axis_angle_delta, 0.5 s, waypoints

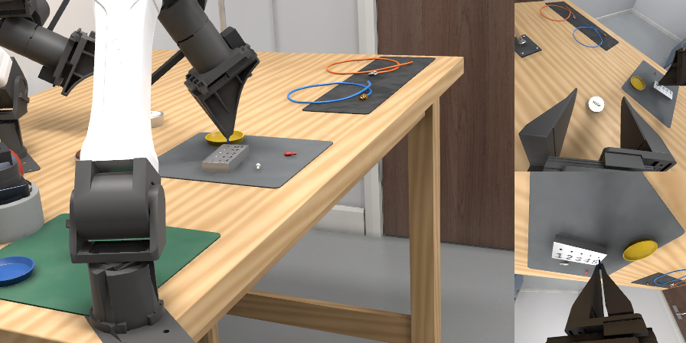R 336 72 43, 49 -7 -87, 13 99 -1, 5. L 285 341 120, 79 -33 -51, -34 -94 9, 75. Camera -127 -1014 389, 40 85 -33, 89 -45 -8

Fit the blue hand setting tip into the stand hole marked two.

right position: -1.4 -1.4 0.6; rotation: 0.13 -0.95 -0.29 0.5; gripper: 0.2
